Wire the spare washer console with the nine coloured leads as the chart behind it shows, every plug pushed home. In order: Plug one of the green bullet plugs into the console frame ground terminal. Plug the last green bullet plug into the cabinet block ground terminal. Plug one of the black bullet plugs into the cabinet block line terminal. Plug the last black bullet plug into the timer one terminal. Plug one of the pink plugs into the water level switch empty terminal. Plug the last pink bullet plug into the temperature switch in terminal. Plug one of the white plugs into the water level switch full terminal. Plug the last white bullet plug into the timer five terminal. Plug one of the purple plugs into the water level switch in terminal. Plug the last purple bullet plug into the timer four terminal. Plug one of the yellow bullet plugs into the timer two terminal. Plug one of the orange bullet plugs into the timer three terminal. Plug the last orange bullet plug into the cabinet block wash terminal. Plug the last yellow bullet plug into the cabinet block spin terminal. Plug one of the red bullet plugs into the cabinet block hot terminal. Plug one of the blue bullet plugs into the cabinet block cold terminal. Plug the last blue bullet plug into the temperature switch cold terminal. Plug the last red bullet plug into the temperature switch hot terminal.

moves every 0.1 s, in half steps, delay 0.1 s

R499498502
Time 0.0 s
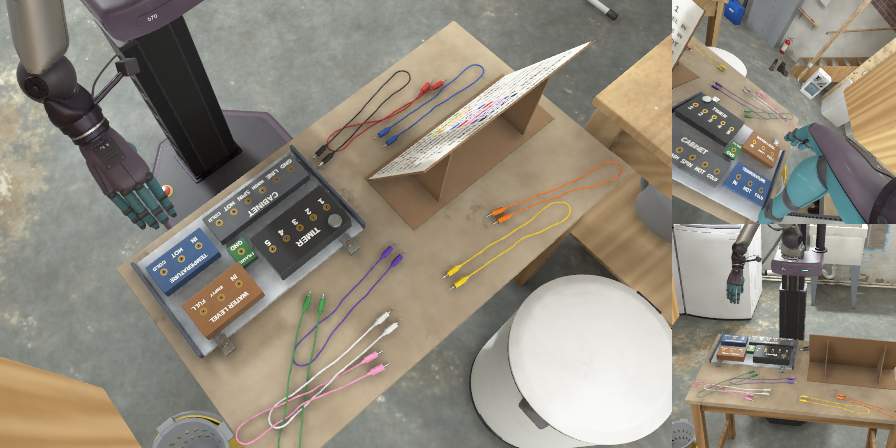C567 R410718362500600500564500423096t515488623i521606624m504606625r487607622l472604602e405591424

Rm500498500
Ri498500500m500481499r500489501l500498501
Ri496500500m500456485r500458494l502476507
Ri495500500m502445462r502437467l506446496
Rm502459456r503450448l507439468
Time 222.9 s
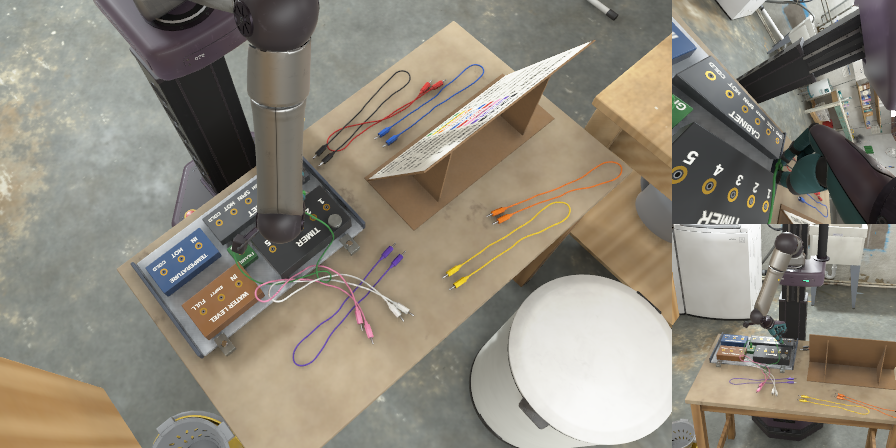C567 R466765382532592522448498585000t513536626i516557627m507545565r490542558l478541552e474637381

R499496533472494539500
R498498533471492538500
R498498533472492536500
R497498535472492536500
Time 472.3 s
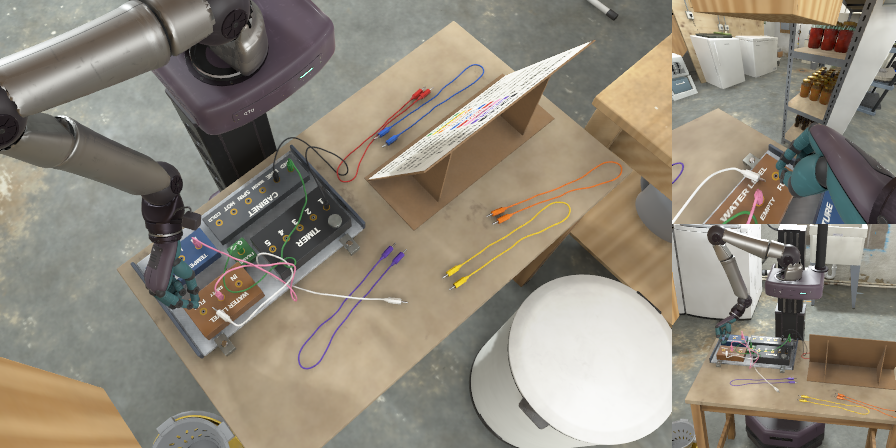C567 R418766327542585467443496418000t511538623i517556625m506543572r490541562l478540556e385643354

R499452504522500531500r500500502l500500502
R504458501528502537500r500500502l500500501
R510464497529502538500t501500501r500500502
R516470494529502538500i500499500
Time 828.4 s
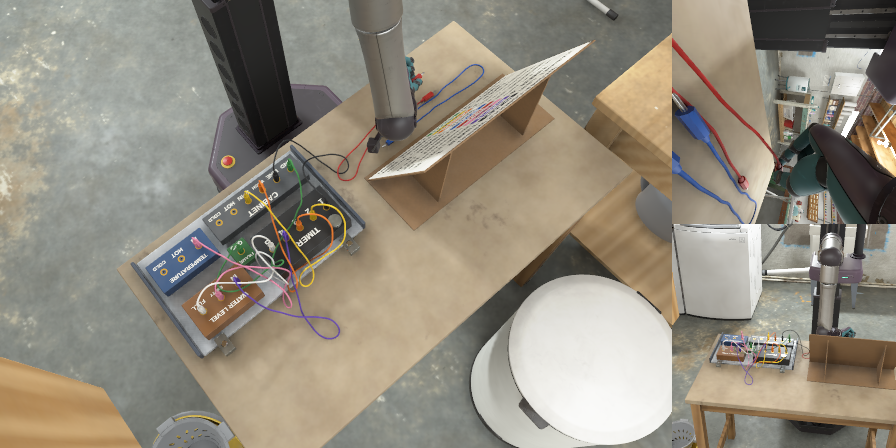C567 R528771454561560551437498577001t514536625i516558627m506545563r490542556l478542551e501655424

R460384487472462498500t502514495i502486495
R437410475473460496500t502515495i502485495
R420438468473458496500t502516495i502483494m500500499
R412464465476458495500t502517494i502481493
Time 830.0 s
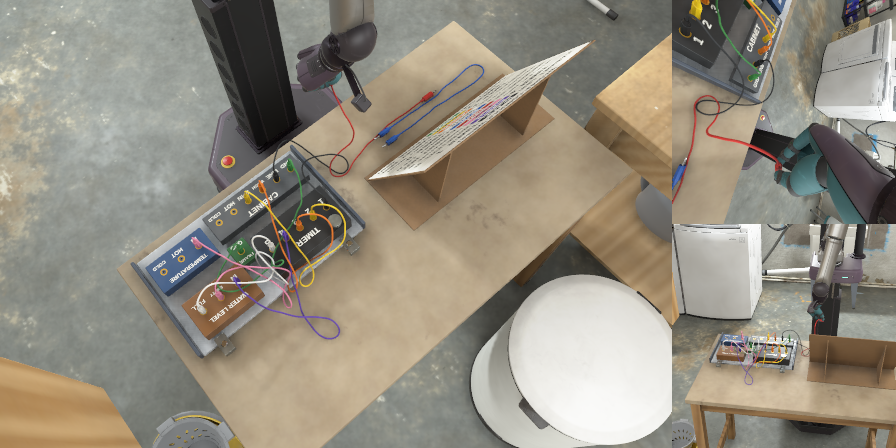C567 R481748436523584550408535483000t513537625i519558627m506545563r490543556l478542551e494611447

R439496472479456488500
R441496468479456488500
R443496467479456488500
R445496464480456486500
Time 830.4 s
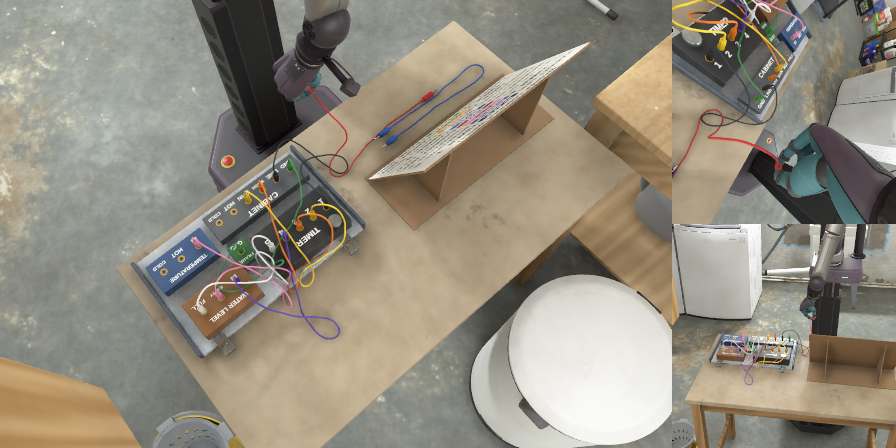C567 R472747430517588545419538456000t514537624i519558627m506545563r490543556l478542551e490607448

R447496460480456486500
R450496457479458485500
R452496457479458485500t506518494
R453498455480458483500
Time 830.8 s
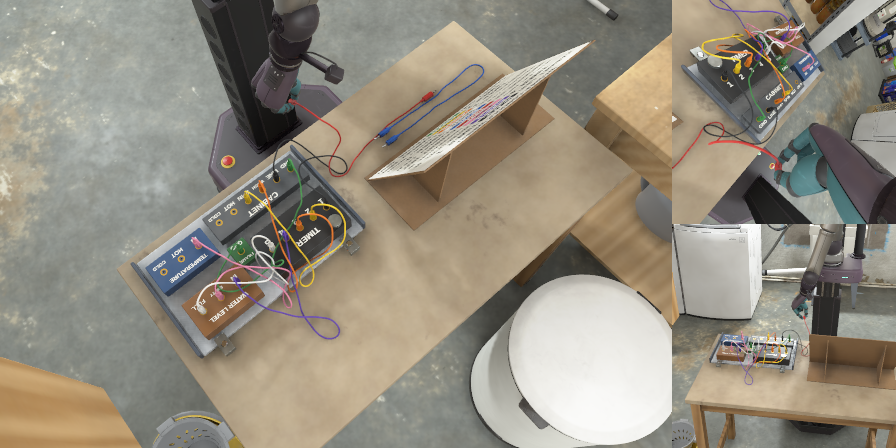C567 R463747423514591539436538433000t514537624i519558627m506545563r490543556l478542551e485605447

R455498453479458481500
R454498450479458481500
R455498449479458481500e413500453
R456498447481460479500e400502454
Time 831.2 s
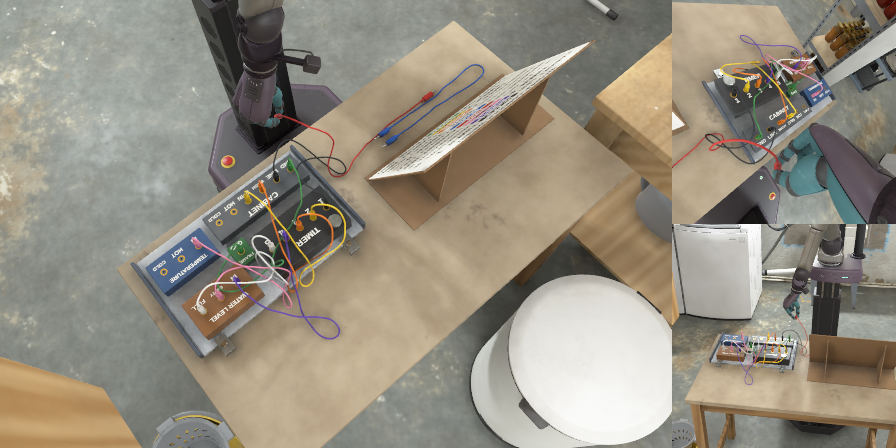C567 R456747415515594532459535416000t516537625i519558627m506545563r490543556l478542551e474604440

R458498446482460477500t503516495i500483494e385506455
R456498444481460475500t503518494i500481493e368508461
R454500443481460475500t503519493e359514467
R453500442482462473500
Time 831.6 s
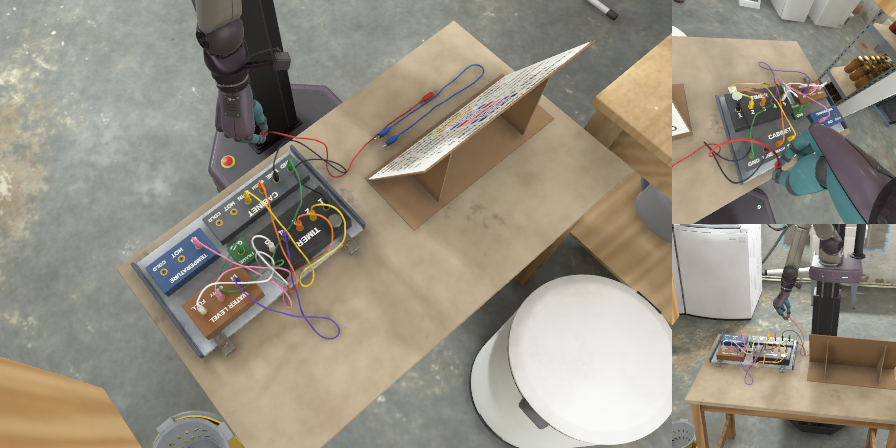C567 R449747405520594526485529406000t517537625i515558627m506545563r490543556l478542551e456605433

R452500439482464473500
R449498437482464470500
R447502436485464470500
R444508434486464468500t500518494
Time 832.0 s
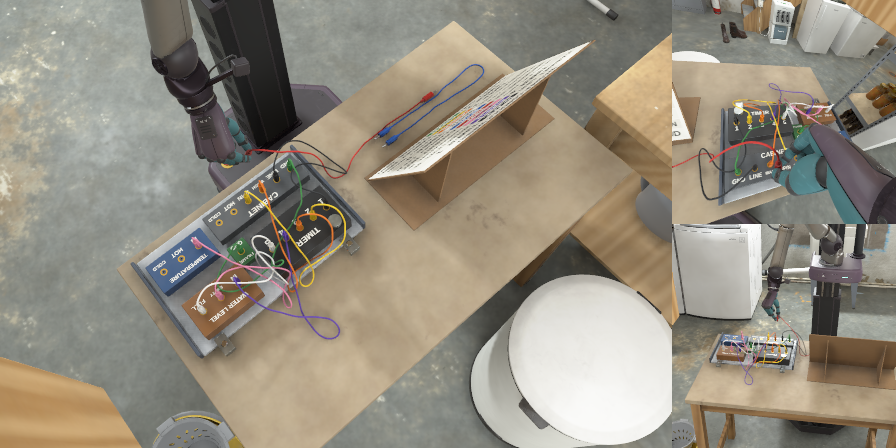C567 R441747394530593522510520402000t518538625i515558627m506545563r490543556l478542551e433609429

R445520432487464466500t500515495i503482494
R447542436490466466500t499514495i503484495
R452562444493468465500t499512495i502485495
R464580460495474469500t500515495i503483495
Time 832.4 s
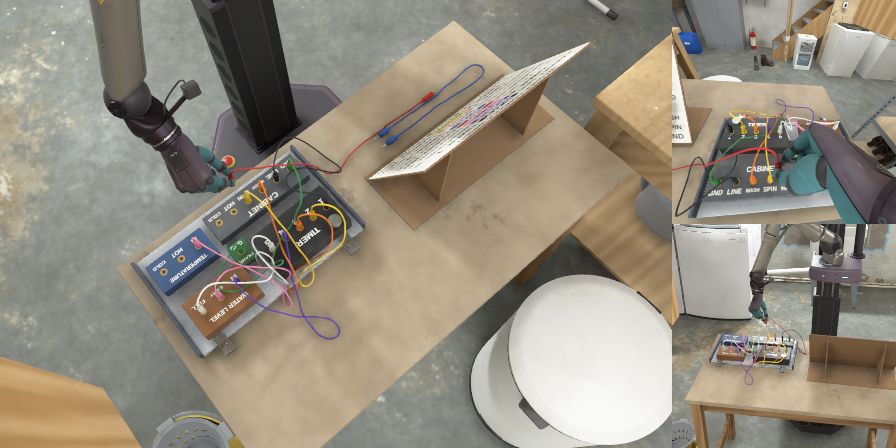C567 R433751382543587523533509406000t517538625i516559627m506545563r490543556l478542551e419621422

R479584478495482477500t500516494i503482494
R491576491498490486500t501518493i504480493
R498560499t501519493i504479492
R499538502t501518493
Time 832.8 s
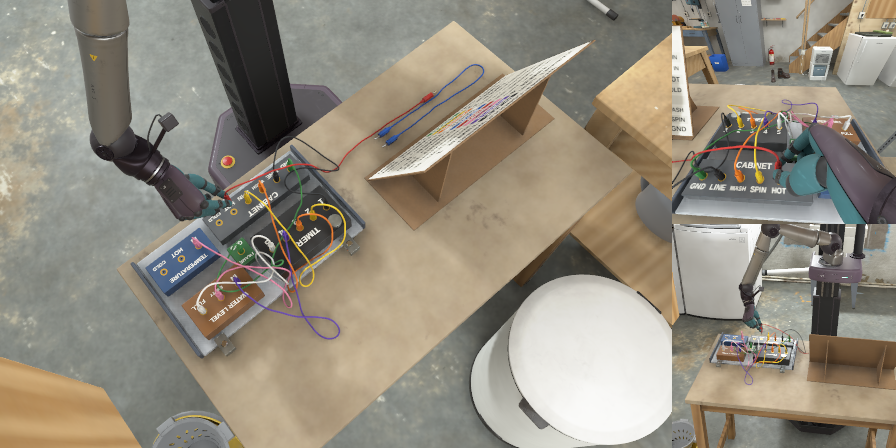C567 R429764378551582527543503410000t516538625i518558627m506545563r490543556l478542551e411641415

Rt501515494i499482493
Rt503510497i496487495
Rt506509498i497489496
Rt507510498i501490497m500500501r500500501
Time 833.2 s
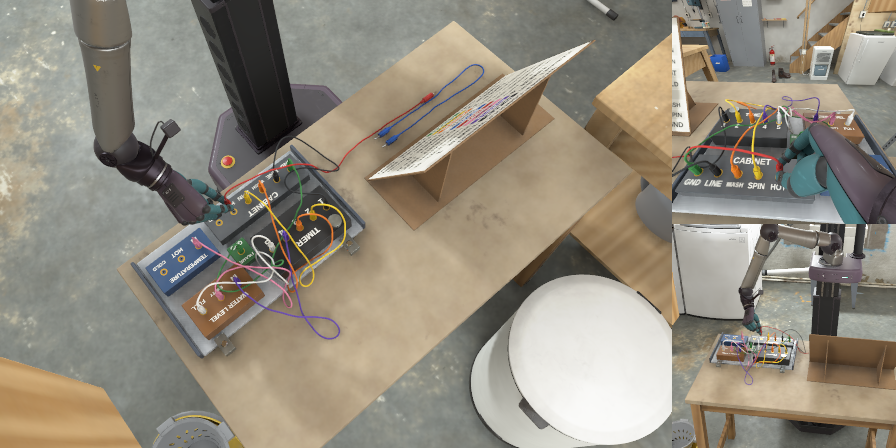C567 R429768378551582527543502410000t512537624i516558627m506545563r490543556l478542551e410646414

Rt505512496l501499501
Rt502512496
hold
R502498504
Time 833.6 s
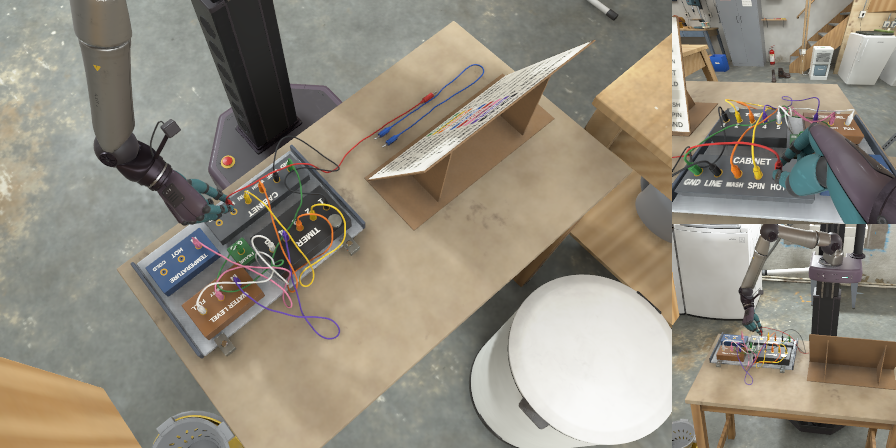C567 R429768378551582527543502410000t516537625i515559627m507545564r490543557l479541552e410646414

R504498505
hold
Rt500511497
hold
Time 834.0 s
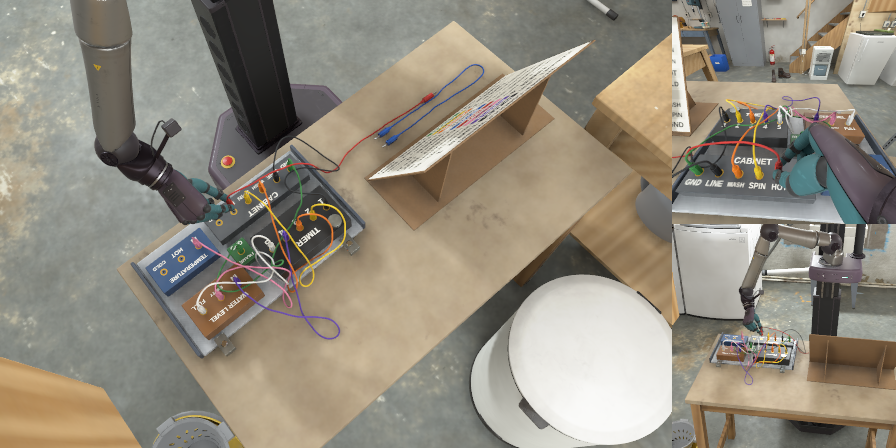C567 R430768378551582527543502410000t516537625i515559627m507545564r490543557l479541552e410646414

hold
hold
R500502503493500503500t500509497m500500501r500500501l500500501
R500504503487500505500t499508497i501490497
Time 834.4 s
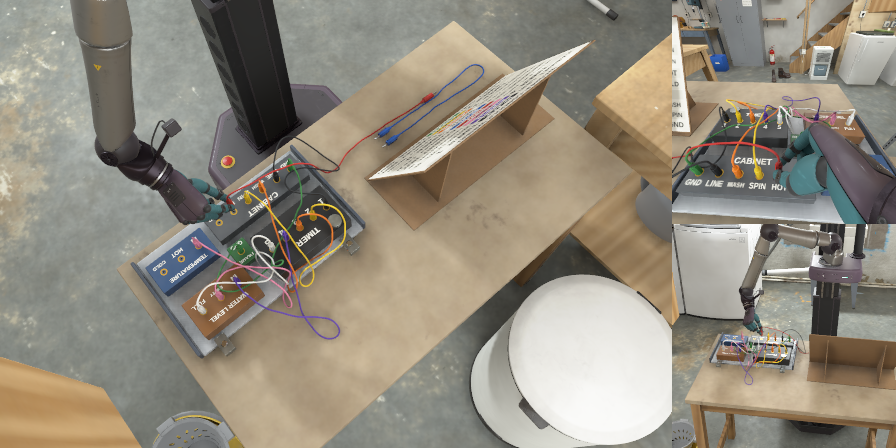C567 R430768378551582527543502410000t515537625i515559627m507545564r490543557l479541552e410646414

R502508501483502507500m500499502r500499502
R502508501483502507500t500507498i502491498m500499502l500499501
R502508501487502505500m500499502r500499502l501499502
R500506503t501508498m500500502
